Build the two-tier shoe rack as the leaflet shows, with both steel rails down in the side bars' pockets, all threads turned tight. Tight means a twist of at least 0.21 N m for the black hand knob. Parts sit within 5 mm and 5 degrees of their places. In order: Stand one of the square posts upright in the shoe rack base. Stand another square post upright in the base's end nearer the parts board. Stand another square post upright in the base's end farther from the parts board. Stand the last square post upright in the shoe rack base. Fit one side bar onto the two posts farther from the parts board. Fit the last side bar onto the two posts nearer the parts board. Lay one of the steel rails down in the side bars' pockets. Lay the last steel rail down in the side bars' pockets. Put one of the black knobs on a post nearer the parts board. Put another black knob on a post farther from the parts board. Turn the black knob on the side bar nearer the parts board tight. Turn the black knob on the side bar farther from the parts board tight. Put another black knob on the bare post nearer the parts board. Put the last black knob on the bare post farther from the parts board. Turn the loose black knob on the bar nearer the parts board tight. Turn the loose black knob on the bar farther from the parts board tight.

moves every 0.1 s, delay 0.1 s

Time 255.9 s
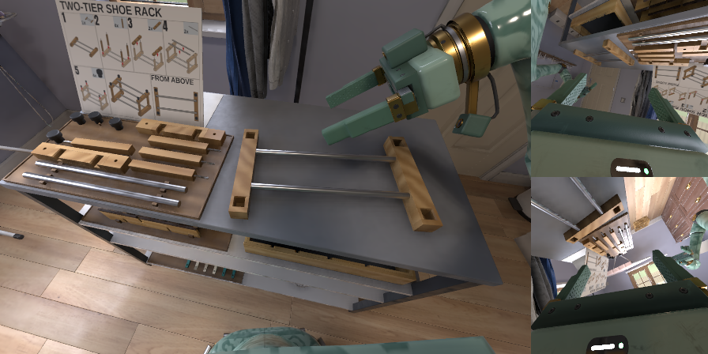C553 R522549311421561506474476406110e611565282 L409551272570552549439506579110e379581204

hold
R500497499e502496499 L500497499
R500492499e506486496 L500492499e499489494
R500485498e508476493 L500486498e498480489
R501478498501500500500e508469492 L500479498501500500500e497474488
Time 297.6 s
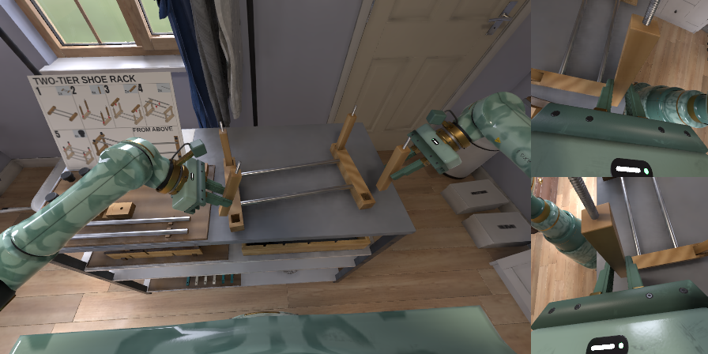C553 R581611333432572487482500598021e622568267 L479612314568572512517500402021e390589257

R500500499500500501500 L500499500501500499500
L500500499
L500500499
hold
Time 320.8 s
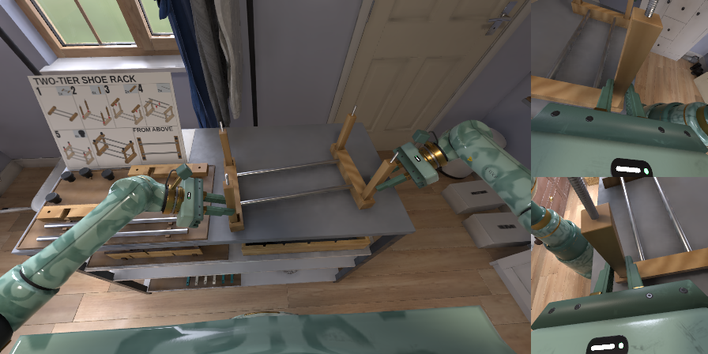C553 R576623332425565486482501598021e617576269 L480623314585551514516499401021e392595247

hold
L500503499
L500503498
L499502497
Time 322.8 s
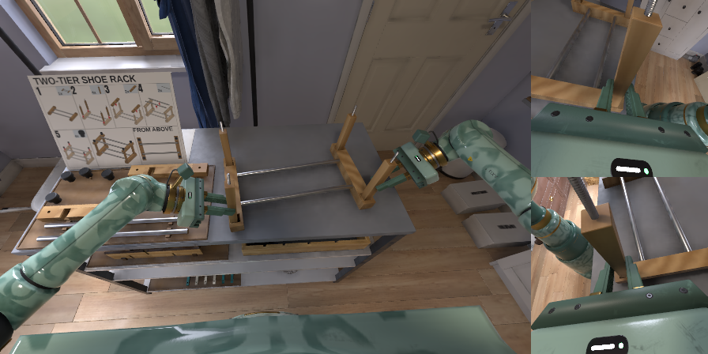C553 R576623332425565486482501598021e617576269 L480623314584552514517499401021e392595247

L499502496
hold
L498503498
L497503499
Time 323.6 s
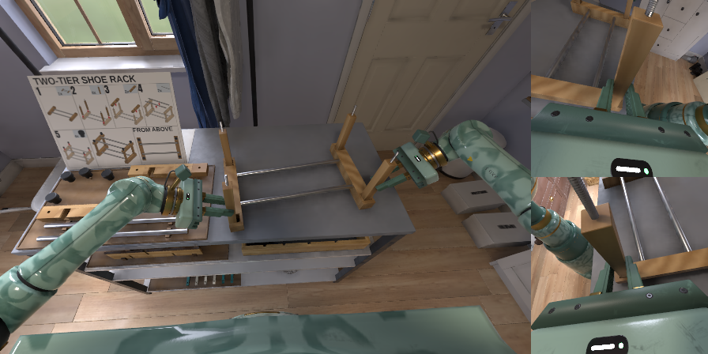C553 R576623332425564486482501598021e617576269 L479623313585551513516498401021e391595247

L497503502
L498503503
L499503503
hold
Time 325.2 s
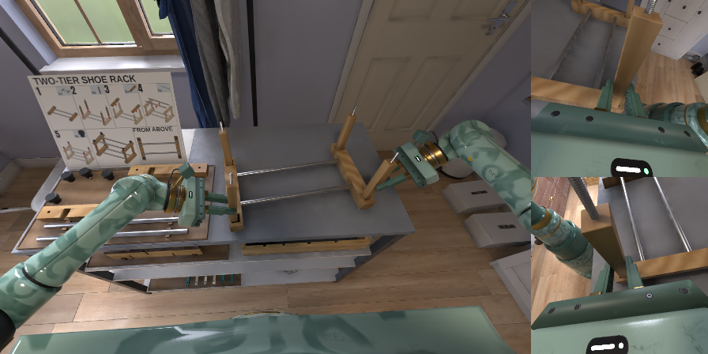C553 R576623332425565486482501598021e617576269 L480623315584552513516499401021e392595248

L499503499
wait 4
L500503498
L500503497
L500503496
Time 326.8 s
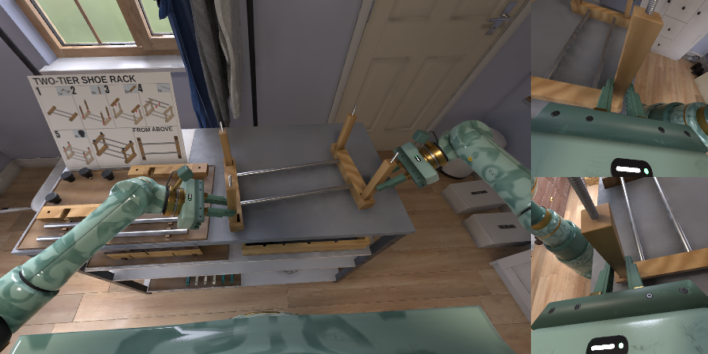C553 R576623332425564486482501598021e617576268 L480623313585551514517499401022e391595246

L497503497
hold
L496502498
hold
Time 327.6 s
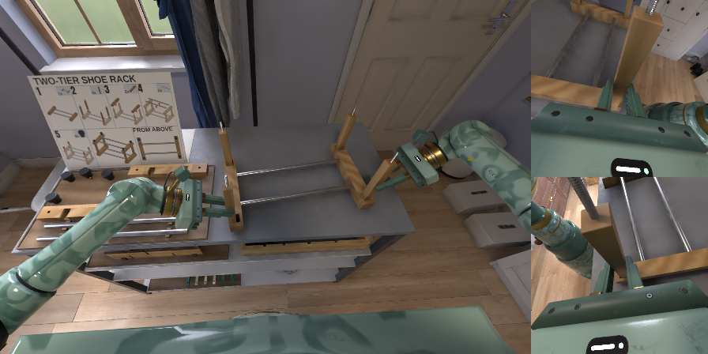C553 R576623332425564486482501598021e617576269 L479623313585551513516499401022e391595246

L497503501499499502500
L497503502
L497503502
L497503503
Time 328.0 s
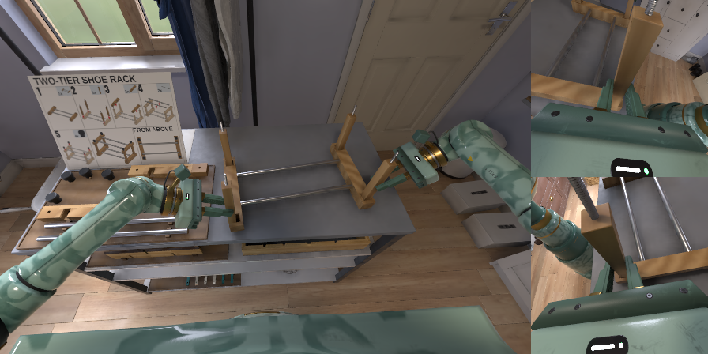C553 R576623332425564486482501598021e617576269 L479623314585551513517498401021e391594246

L497503503
L498503503
L499502502
L500503502
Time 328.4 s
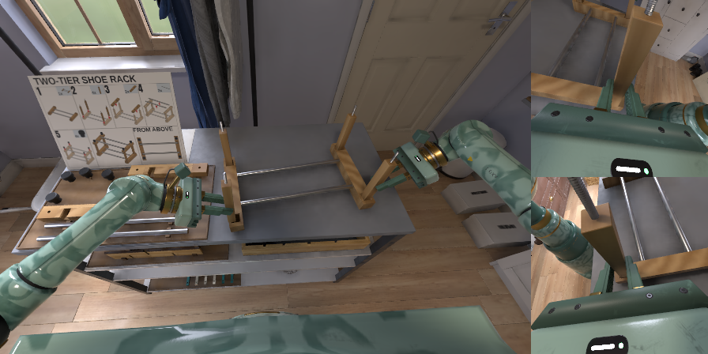C553 R576623332425565486482501598021e617576269 L479623315585552513517498401021e391594247

hold
L501502501
L502502501
L503503501
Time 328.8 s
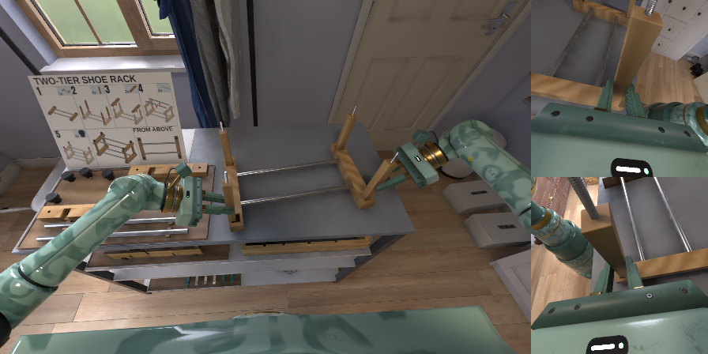C553 R576623332425565486482501598021e617576269 L479623315584552514517498402021e391594248

hold
L502502500
L503502500
L504502500
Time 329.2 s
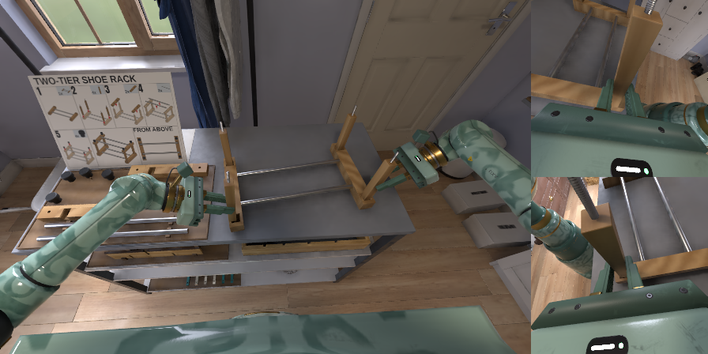C553 R576623332425565486482501598021e617576269 L480623315584553514517498402022e392594248

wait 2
L500502500
hold
L500502499
L500503499
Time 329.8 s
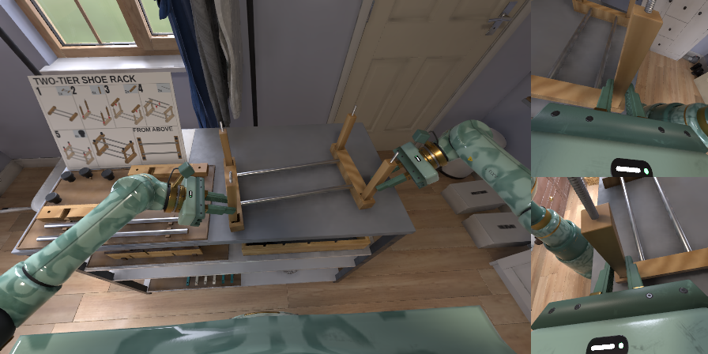C553 R576623332425565486482501598021e617576269 L480623315584552514517498402021e392595248

hold
hold
L501502499
L502502498
hold
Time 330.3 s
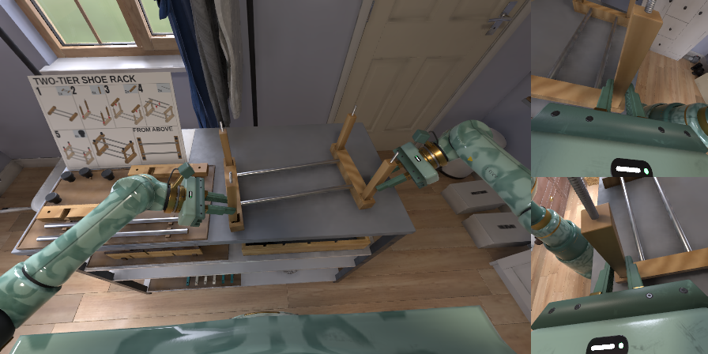C553 R576623332425565486482501598021e617576269 L480623315584552514517499402021e392595248

L502502497
L502502496
L502503497
L500502499
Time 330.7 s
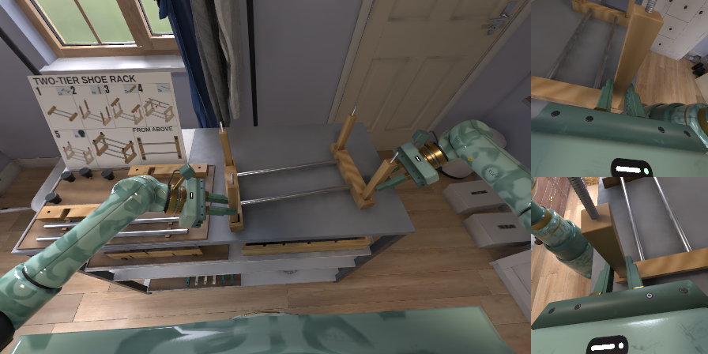C553 R576623332425565486482501598021e617576269 L481623314584552514517499402021e392595247

L500502500
hold
L500503500
hold
L500503498
L500502497
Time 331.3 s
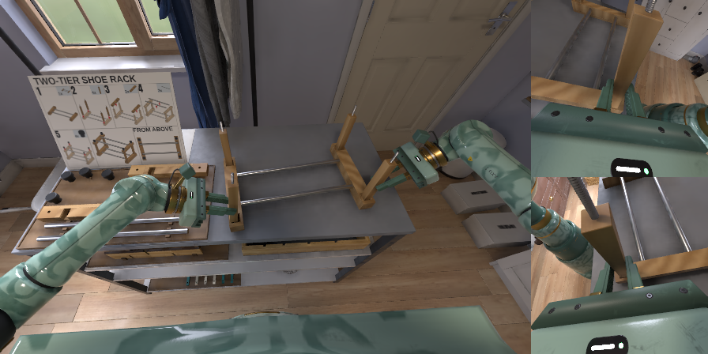C553 R576623332425565486482501598021e617576269 L481623315584552514517498402021e392595248

hold
L499503496
L499503495
L499502495
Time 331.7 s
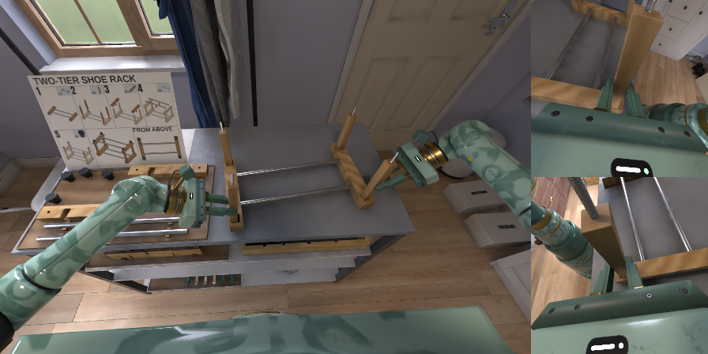C553 R576623332425564486482501598021e617576268 L481623314584552515517499402021e392595246

hold
L500503499
L500503500
L500502500499499501500
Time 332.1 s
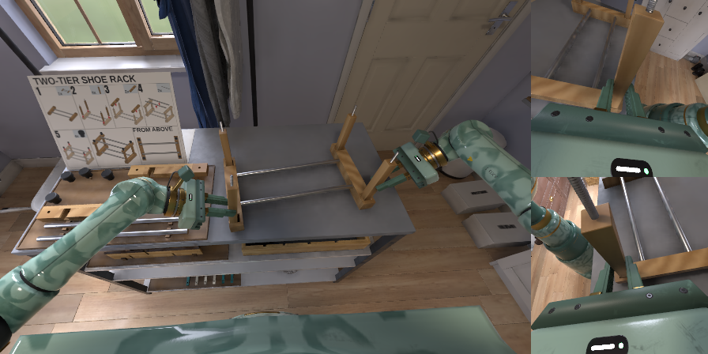C553 R576623332425565486482501598021e617576269 L481623314584552514517499402022e392595247

hold
hold
L499503498
L498502497
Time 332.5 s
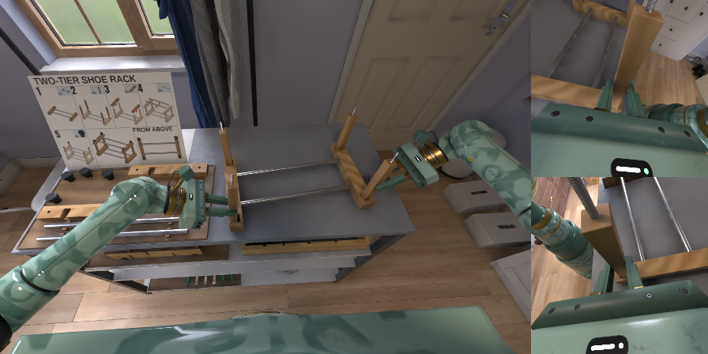C553 R576623332425565486482501598021e617576269 L481623314584552515518498402021e392595246

hold
L497503497
L497503496
hold
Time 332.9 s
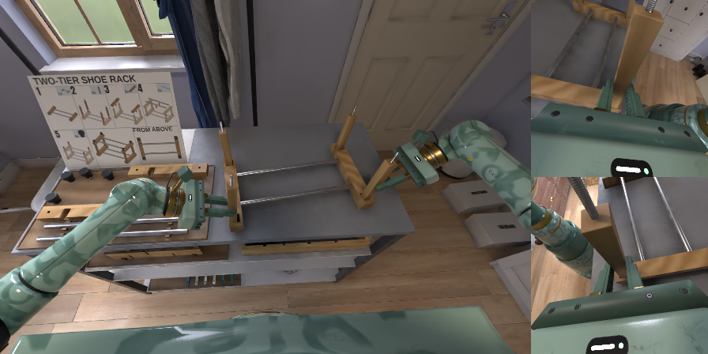C553 R576623332425564486482501598021e617576268 L480623313584551516518499402022e391595245

L496503497
hold
L496503496
L497503497
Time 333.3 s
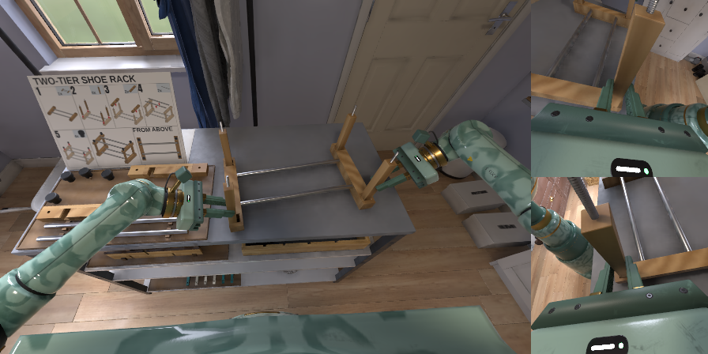C553 R576623332425564486482501598021e617576268 L479623313584551516519499402022e391595245

L497503498
hold
L497503499
L497503500
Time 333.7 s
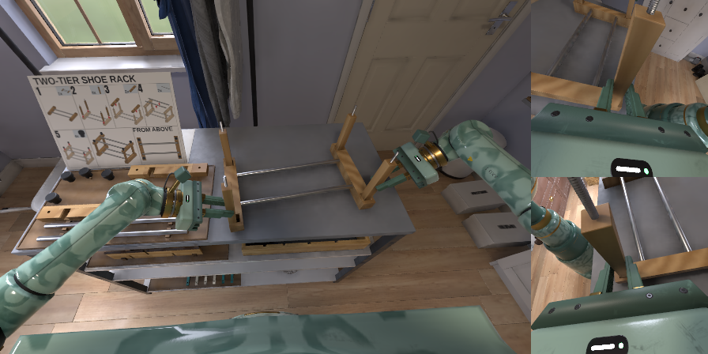C553 R576623332425564486482501598021e617576268 L479623313584551515519499402022e390594245

hold
L497503501
L497503501
L496503502
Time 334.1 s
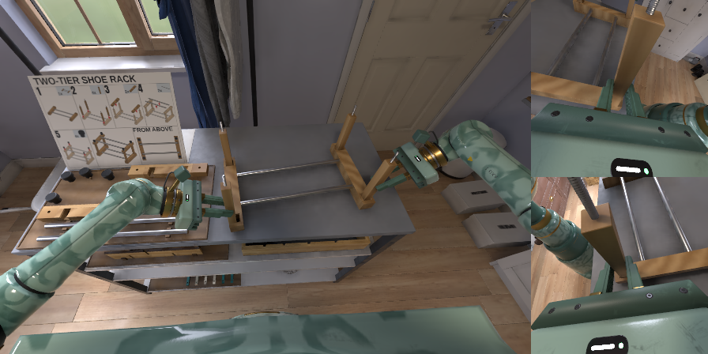C553 R576623332425564486482501598021e617576269 L479623313585551515518498402021e390594246

L497503503
hold
L498503502
L499503503
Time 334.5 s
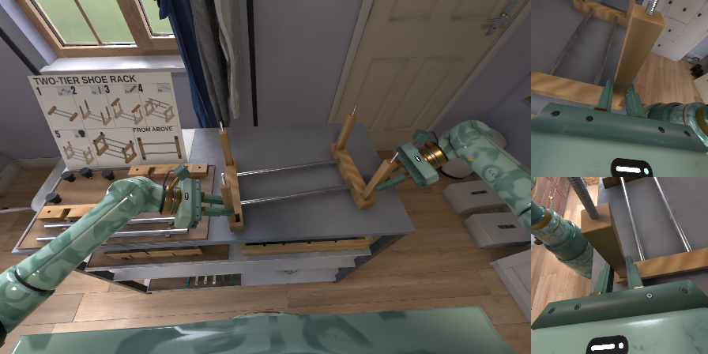C553 R576623332425565486482501598021e617576269 L478623314584552514518498402021e390594246

L499503504
L500502503
L500502501
L501503501
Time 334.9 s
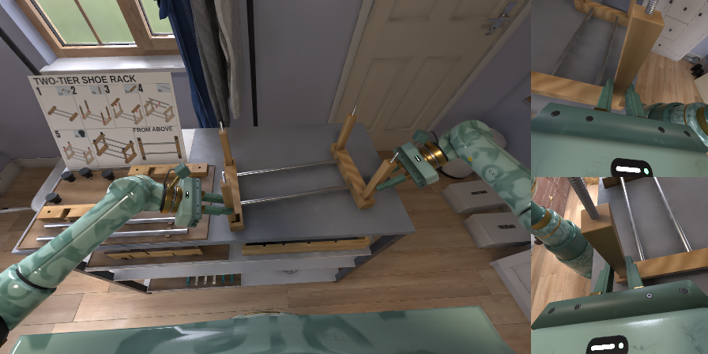C553 R576623332425565486482501598021e617576269 L478623315584552514518498402021e391594247

hold
L501502501
L502502501
L503502501
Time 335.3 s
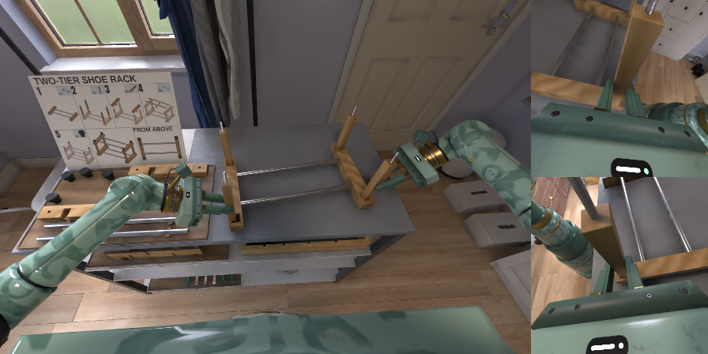C553 R576623332425565486482501598021e617576269 L479623315584553514518498402021e391594248

L503502502
L503502502
L503502502
hold
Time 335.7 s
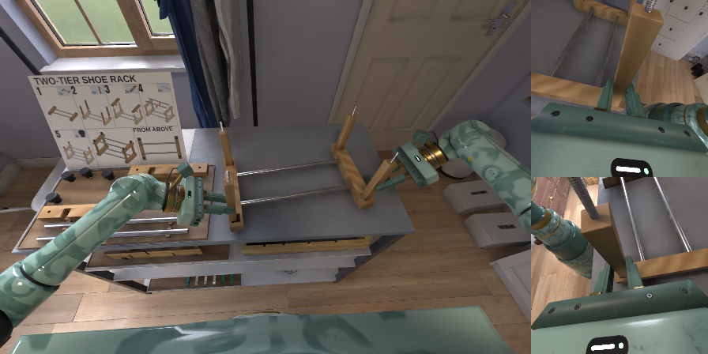C553 R576623332425565486482501598021e617576269 L480623315584553514518497402022e392594248

hold
L500502501501500500500
L500502501501501500500
L500501500
L500502500
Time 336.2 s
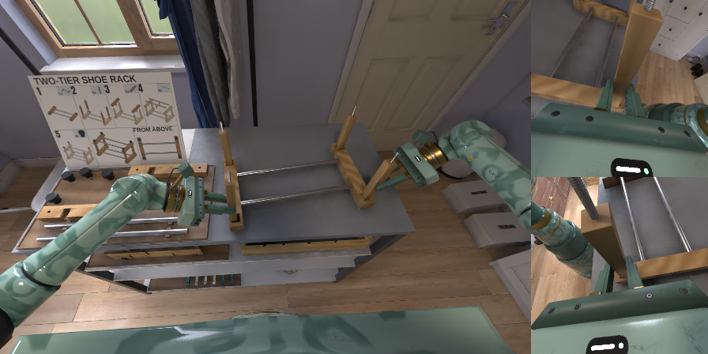C553 R576623332425565486482501598021e617576269 L480623315584552513517498402022e392594248

L500502500501501500500
hold
L502502501
L503502501500500501500
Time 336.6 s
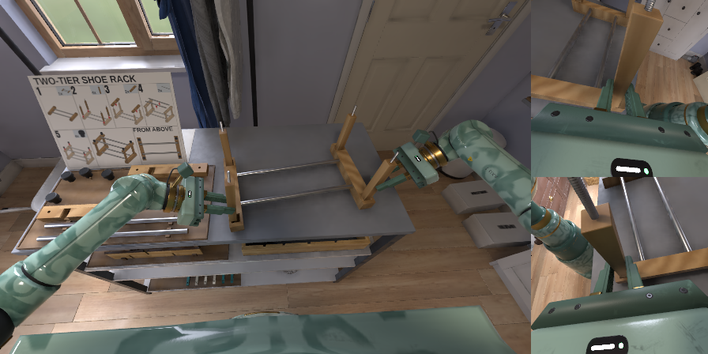C553 R576623332425565486482501598021e617576269 L480623315585552513516498401021e392594248

hold
hold
hold
L500498500
L501495499501500498500
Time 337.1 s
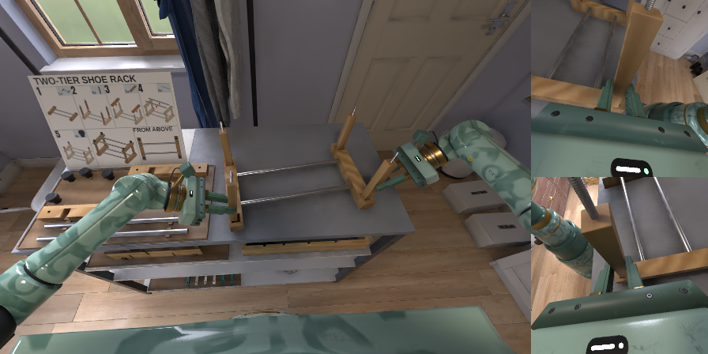C553 R576623332425565486482501598021e617576269 L480623315584552513516498401021e392594249

L501494498502500494500
L501498497503500492500
L500503497502500494500
L500507499
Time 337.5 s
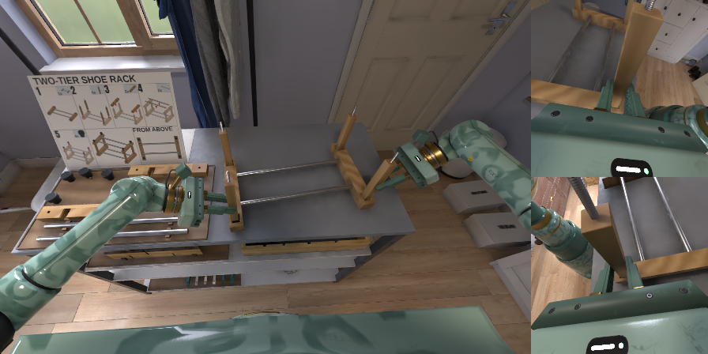C553 R576623332425565486482501598021e617576269 L481622314588545514516500401021e393596245

L500508500
L500507500
L500505499
hold
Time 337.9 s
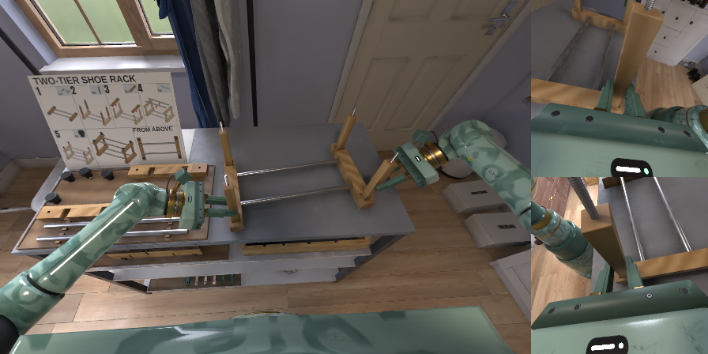C553 R576623332425565486482501598021e617576268 L481625314589544514516499401021e394597245

hold
L500499500
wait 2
R500505500 L500504499
R500510499 L500509499
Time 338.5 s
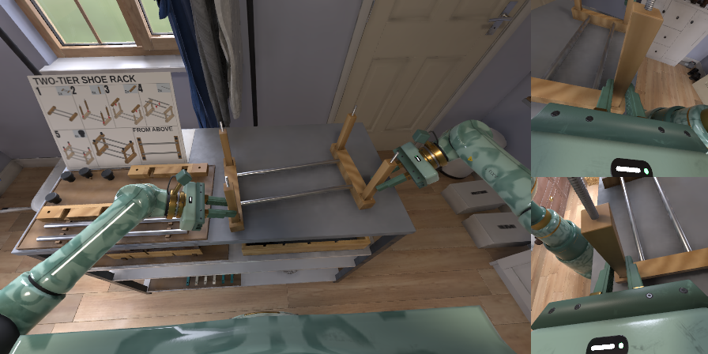C553 R576623332425565486482501598021e617576269 L481626314588545514516499401021e394597245

R500513499 L499512499
R500512500500500500517 L499511500500500500517
R500508500 L499507500
hold
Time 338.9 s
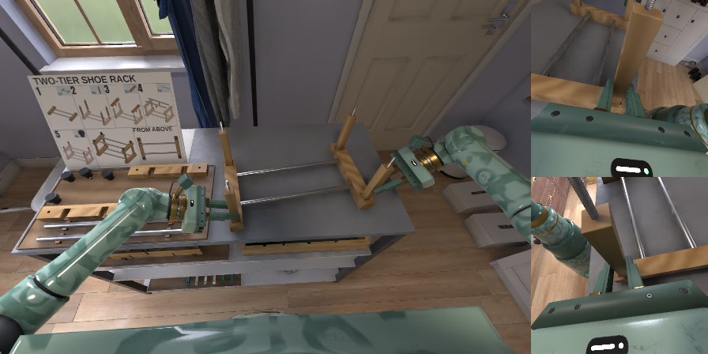C553 R576628332425564486482501598038e615578269 L481630314589544514516499401038e396599244

L500500499
R502497500 L499499499
R513488502 L490495498
R524477504501501499500 L481489497
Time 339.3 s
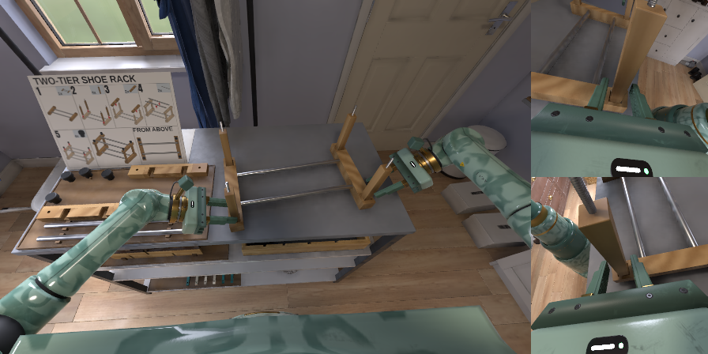C553 R577628332425564486482501598038e616577270 L480630314589544514516499401038e394598243

R527467506507501494500 L474485495501500501500
R525460507515500487500 L472485496502501503509
R517458507523501480500 L475489500506502512500
R510457508528502475500 L478493504510503521512
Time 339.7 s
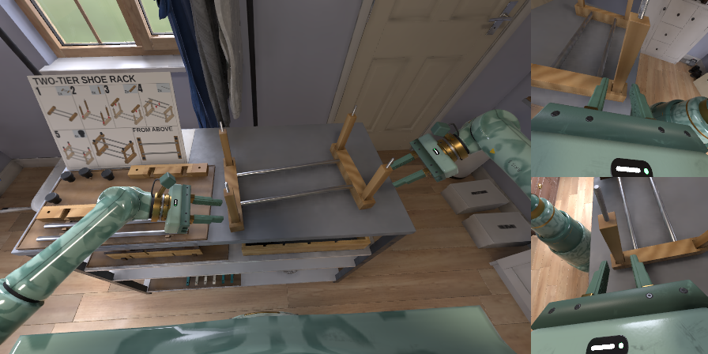C553 R588614335434575497482489598038e625567263 L469625313587548515515502401048e386591241

R507455508531501473500 L483496507512504526500
R504452509532500471500 L484497509512505529509
R493451510532497471500 L485497510514508529500
R480453510530493471500 L485497510516512529507e501493519
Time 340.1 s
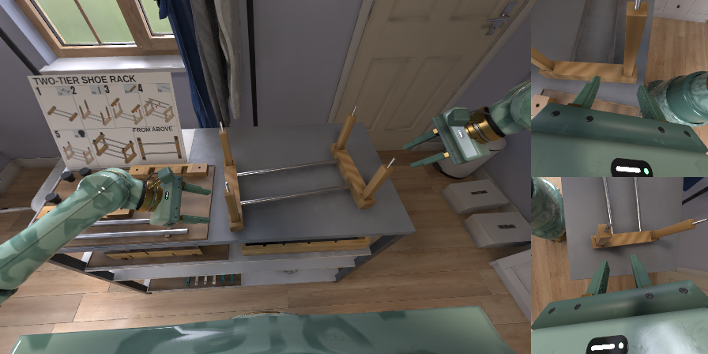C553 R590595339468588534472457586038e633555253 L462623316565574520504524403066e382584249

R462463510524488475500 L485497509517517528500e503495518
R446477510516484482500 L486497508517521527507
R436489510509481487500 L487497507516525525500
R433496508503479490500e463528550 L487497506515527523506
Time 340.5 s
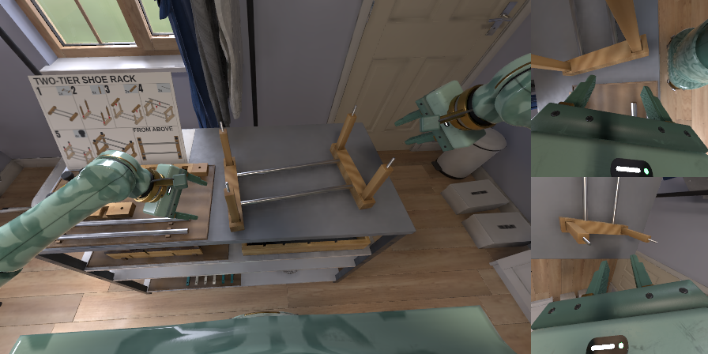C553 R573582343486581557442447562038e626563266 L456622320539588528466542416080e382582255

R433499505500478491500e459520549 L488497504513527522500
R433501504498477490510e456513548 L488497504513528522505
R435508504498475488500e454509543 L489497504511529522500
R438517503498473485536e453510536 L489497504510529522506
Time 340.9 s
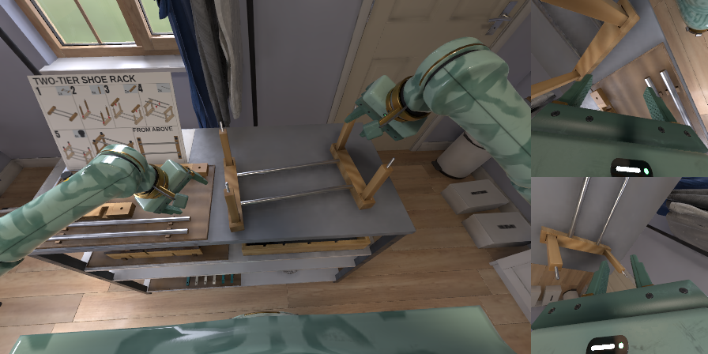C553 R545582346481584551418458539048e608569286 L451621322522592533424538447091e382579259

R452533501499472483500e459516522 L489497505508528522500
R468545500499474482523 L490496504507526521503
R485549499500479484500 L492497503505521518500
R496540499500485488500 L494497503503515514500
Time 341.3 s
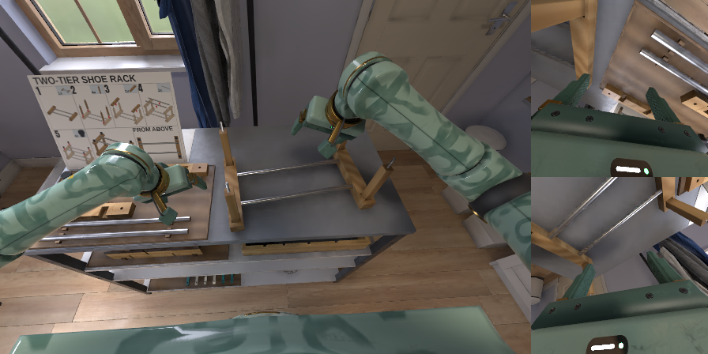C553 R527596346485589543402481504099e594576291 L447620324508592538402514485100e383577262

R501526498500492493500 L496498501502508508500
L499499500
L500500499500500500500
hold
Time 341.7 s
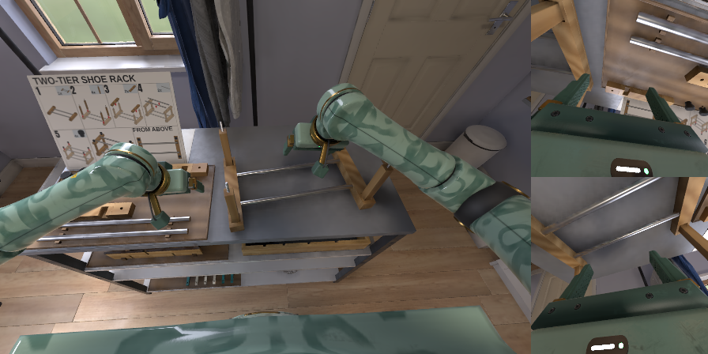C553 R527605346488590541401490494099e593578290 L445619325503592540400505496100e383577263

hold
hold
B500502500
B500507500
B500516500
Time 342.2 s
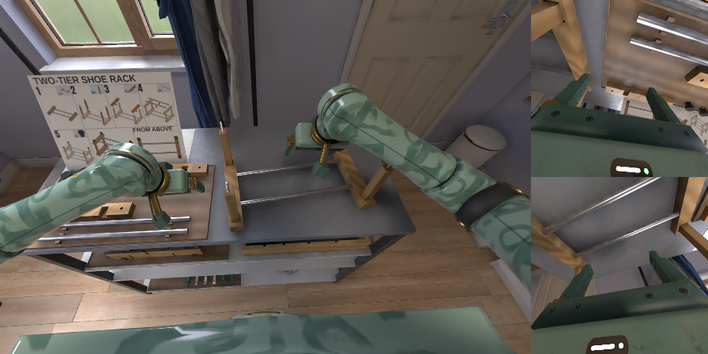C553 R527605346488590541401489494099e592578290 L445619325503592540400505496100e382577263

B500525500
L497500500500500500500 B500533500
L498500500 B500539500
B499545500
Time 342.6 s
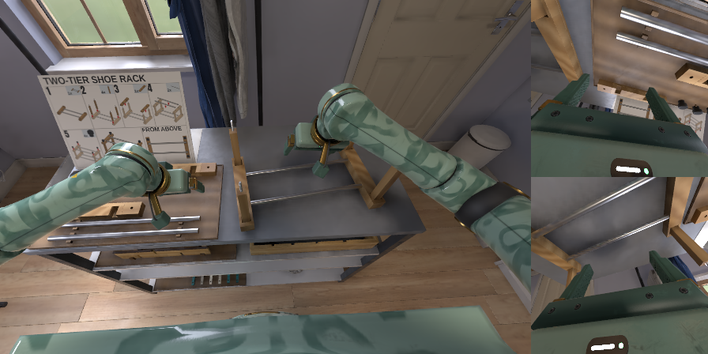C553 R527605346488590541401489494099e591578290 L445619325502592540400504496100e381577263

B499550500
B500554500
B500556500
B499558500
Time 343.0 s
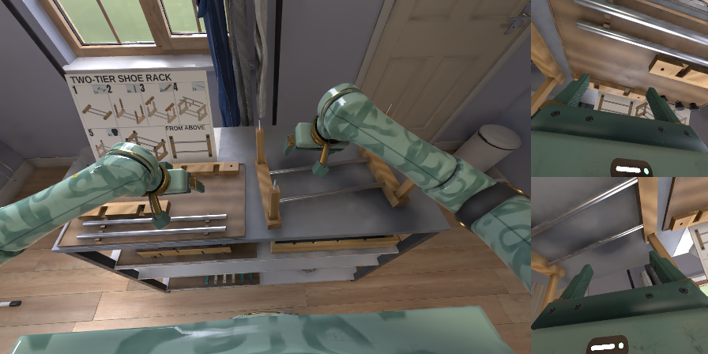C553 R527605346488590541401489494099e590578290 L445619325502592540400504496100e380577263

B499558500
B500556500
B500553500
B500548500
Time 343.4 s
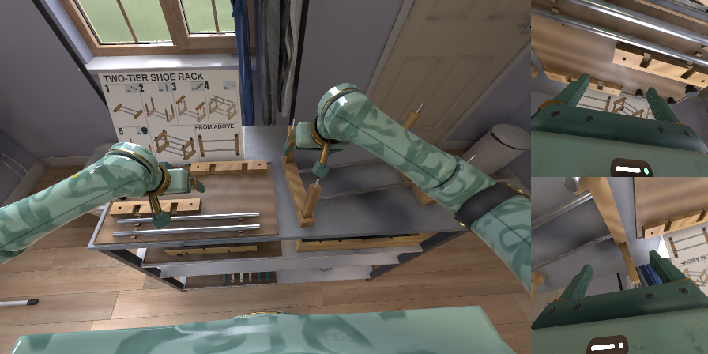C553 R527605346488590542401490494099e591578290 L445619325503592540400505496100e381577263

B500543500
B500537500
B499530500
B499521500
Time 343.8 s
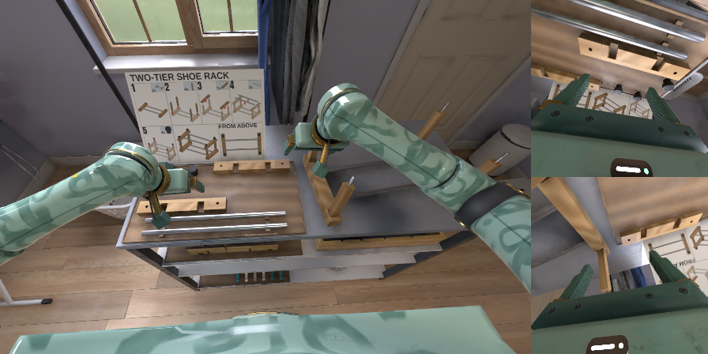C553 R527605346488590541401490494099e592578290 L445619325503592540400505496100e382577263

B500512500
hold
hold
hold
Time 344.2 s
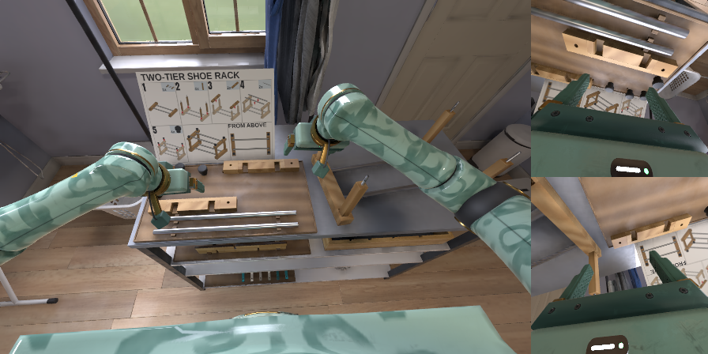C553 R527605346488590541401490495099e594578290 L445619325503592540400505496100e383577263

hold
hold
hold
hold
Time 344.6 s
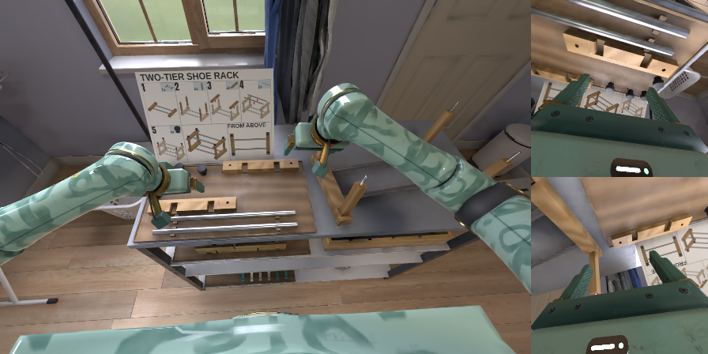C553 R527605346488590541401490494099e594578290 L445619325503592540400505496100e383577263

R486511507497500499500 L501505499
R471523516494500497500 L501510499499500501500
R460532522492500496500 L500515499499500502500
R456535525492500495500 L500517500499499502500
